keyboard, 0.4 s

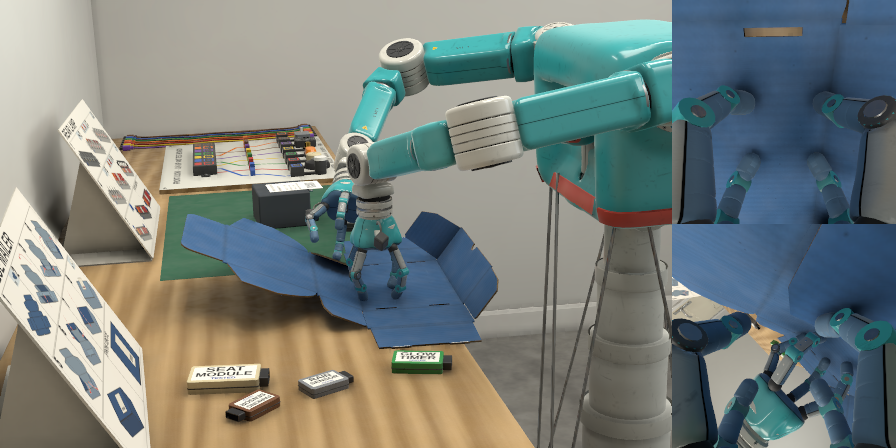R -17 497 1755, -16 52 -84, 98 16 -9, 66, tips 0 -40 123, 38 0 123, 0 40 123, -40 0 123. L 46 557 1661, 0 100 0, -66 1 -75, 60, tips 0 37 122, 37 0 123, 0 -37 123, -36 0 123. Base. Camera 1372, -1 26 97, 100 4 0

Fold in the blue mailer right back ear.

R> d6 r31 w56 k7 q11 j2 index 1 0 0 L> ring -1 0 0
